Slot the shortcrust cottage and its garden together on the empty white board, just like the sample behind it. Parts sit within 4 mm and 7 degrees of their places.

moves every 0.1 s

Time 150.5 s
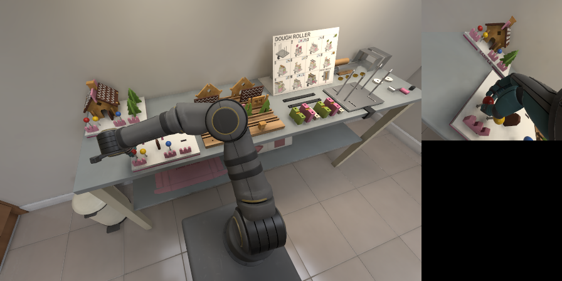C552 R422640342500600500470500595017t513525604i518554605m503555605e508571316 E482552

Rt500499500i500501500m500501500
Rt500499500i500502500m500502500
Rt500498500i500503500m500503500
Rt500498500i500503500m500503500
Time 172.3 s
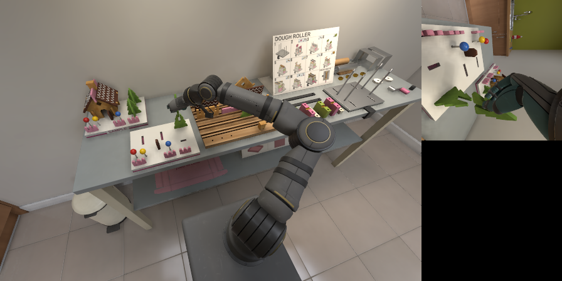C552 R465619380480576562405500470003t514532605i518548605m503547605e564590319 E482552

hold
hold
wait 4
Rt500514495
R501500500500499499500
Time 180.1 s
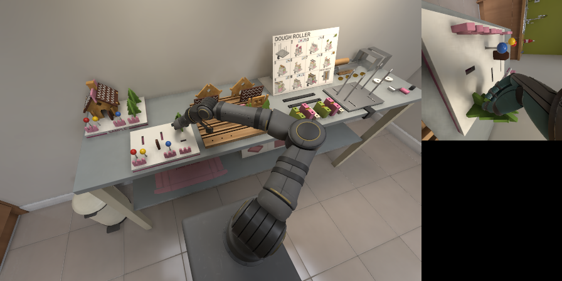C552 R465643379484576563407509465006t512529605i518548605m503548605e563595322 E482552

Rt500498500i500502500m500502500
Rt500498500i500503500m500503500
Rt500494499i500506500m500506500
Rt500495499
Rt500497500i500503501
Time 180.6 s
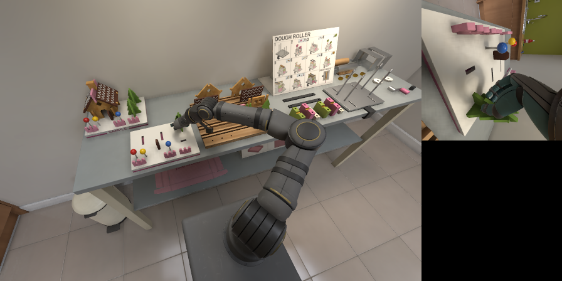C552 R465643379484576563407509465016t512525604i518553604m503553605e563595322 E482552

hold
R500498500
R501494496m501501501
R503488491
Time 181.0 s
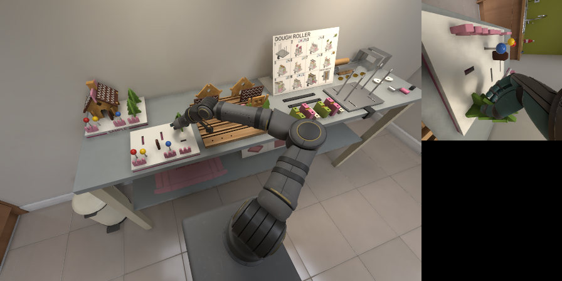C552 R465642379484576563407509465018t512524605i518554605m503554605e563594321 E482552

R507478483500501500500
R513470479499503501500e514485481
R523468483497508502500e519486475
R531472492494514504500m500499500e521489473
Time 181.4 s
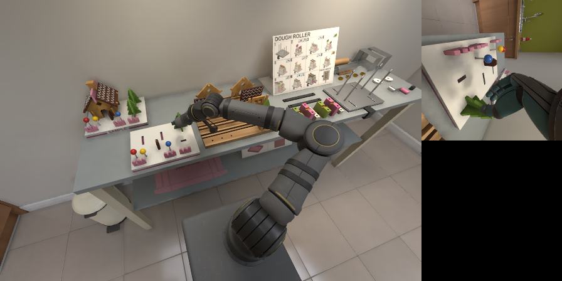C552 R471632372486577562405507471018t512524605i518554605m504555606e568589315 E482552

R534480501492517505500
R532486506492519505500t500501500i500499500
R530491509492519505500
R529493511492520505500
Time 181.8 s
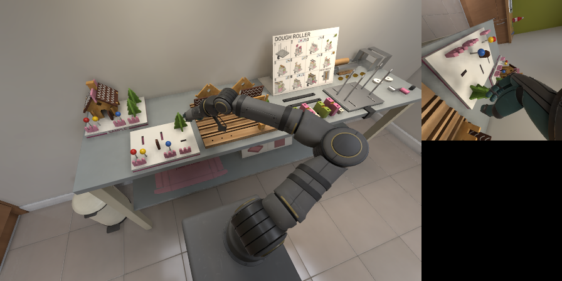C552 R483627374495583556400499494017t512525605i518554605m504554606e574585306 E482552

R529495513491520505500
R529496514492520505500
R529497515492520505500
R529497515492520506500
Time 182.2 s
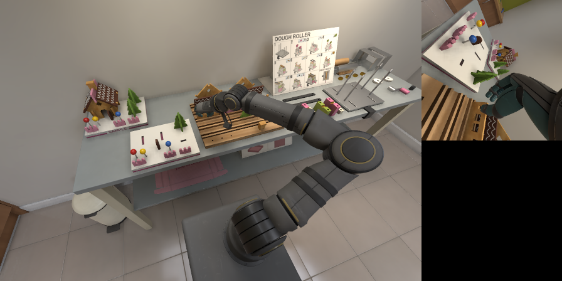C552 R494625379503588547402493519016t512525605i518554605m504554606e575582300 E482552

R528498515492519505500
R528498516492519505500
R528499516492519505500e499494494
R529499516492520505500e499495495
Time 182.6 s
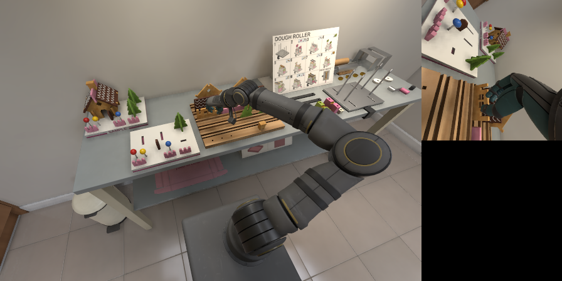C552 R504625384507593537411489543016t512525605i518554605m504554606e575579297 E482552

R529499516492520505500e498494496
R528498516492520505500
R528499516492520506500
R528499516492520505500
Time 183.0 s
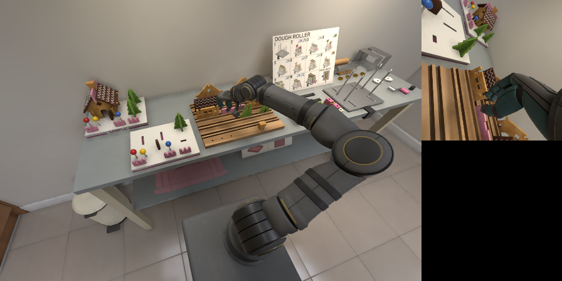C552 R515625389508597525425489566016t512525605i518554605m504554606e574577296 E482552

R529499516491520505500
R529498516492519505500
R529498516492519505500
R529499516492519505500
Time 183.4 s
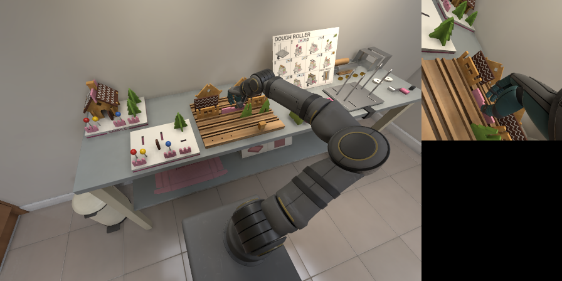C552 R526625394506599513444493583016t512525605i518554605m504554606e572575297 E482552

R531499517492520505500
R533500518492519505500
R537501519493517504500e499508512
R537502520495513503500
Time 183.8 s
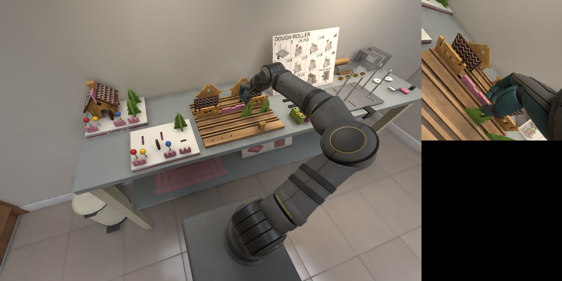C552 R538625401501600502465499594016t512525605i518554605m504554606e570575300 E482552

R528506515497508502500
R516509509
R506508503
hold
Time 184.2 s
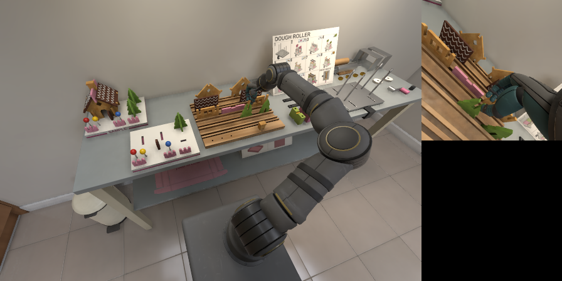C552 R544627404500600500470500595016t512525605i518554605m504554606e571579303 E482552

hold
hold
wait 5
R498507500
R497515500
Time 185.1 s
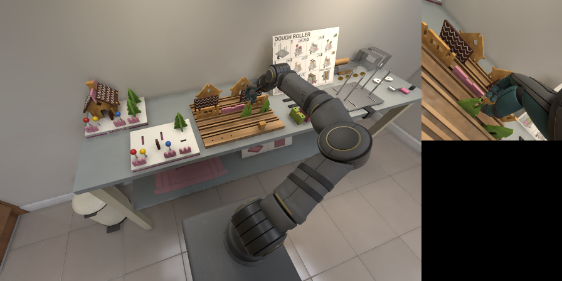C552 R544628403500600500470500595016t512525605i518554605m504554606e571579303 E482552

R497528500
R499536500t500504500i500497500m500497500
R499534500t500506500i500495500m500494500
R500525500t500506500i500494500
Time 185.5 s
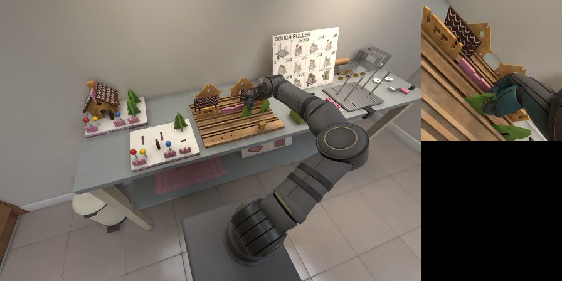C552 R543638403500600500470500595013t512526605i518552606m504552606e572581304 E482552

R500514500t500506500i500494500m500494500
Rt500506500i500494500m500494500
Rt501504499i500497499m500499499
Rt501510496i500495497m500498498
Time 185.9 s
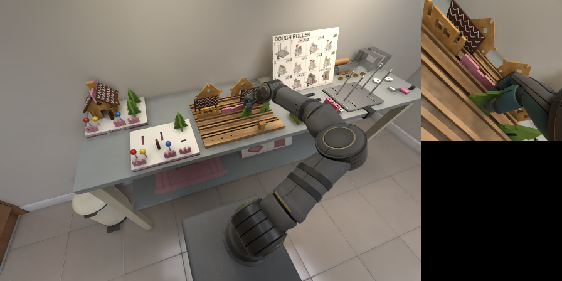C552 R543643403500600500470500595005t512530606i518547606m504547606e572582305 E482552

Rt502515494i499493496m500497497
R499499500t502515494i499492496m500496498
R499493500t501513495i499491497m500495498e502501499
R498486500
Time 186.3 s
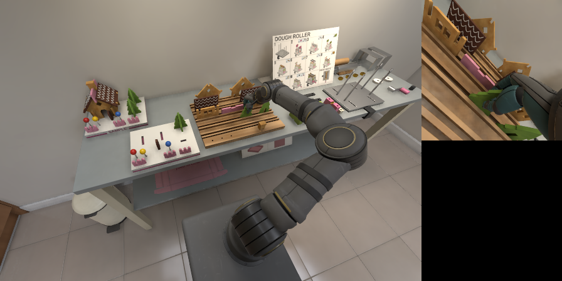C552 R543642403500600500470500595003t513532604i517548605m503548605e572582304 E482552

R493480497
R484477492
R468481483
R455488477
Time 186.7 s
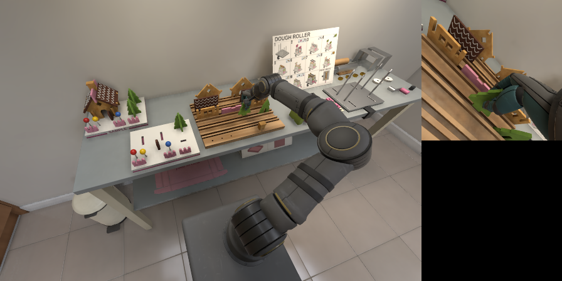C552 R538635401500600500470500595003t512532604i517547606m503548605e570577302 E482552

R446495472e480473489
R443497471e477474490
R442498470e474475491
R442498470e471475492
